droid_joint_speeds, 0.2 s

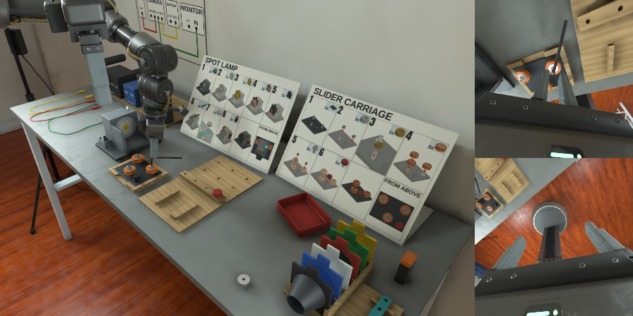R joints 126 24 -83 130 -84 39 -160, 361 -140 476, 0 0 -100, 0 -100 0, 110. L joints 79 31 -107 90 -73 -3 138, 483 258 85, -14 3 -99, -21 -98 0, 18. Torso joints 854. Base. Camera 346 -700 680, 33 77 -55, 92 -40 0

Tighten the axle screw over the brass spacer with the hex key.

[0.00, 0.00, 0.00, -0.01, 0.00, 0.00, -0.01, 0.00, -0.01, -0.01, 0.00, 0.00, 0.00, 0.00, 0.00, 0.84, 0.000, 0.000, 0.000, 0.00]
